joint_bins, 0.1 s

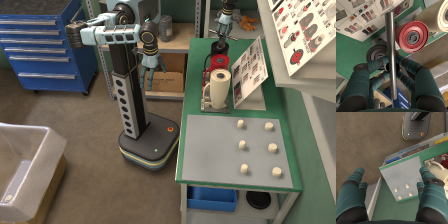R joints 9 105 3 111 -72 96 111, 382 -418 492, 0 0 -100, 0 100 0, 112, tips 19 -66 131, 19 66 131, -19 66 131, -19 -66 131. L joints 67 56 -65 103 -95 96 -57, 465 241 357, -5 -10 -99, -18 -98 11, 8, tips 21 12 129, 19 -12 130, -19 -11 130, -19 14 130. Torso joints 909. Base. Camera 922 -1223 1284, -35 59 -72, 88 47 -4

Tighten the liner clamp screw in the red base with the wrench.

128 128 128 128 128 128 128 255 128 128 128 128 128 128 128 128 128 128 128 128 128 123 129 122 130 130 161 0 128 128 128 128 128 128 128 128 128 128 128 128 128 128 128 128
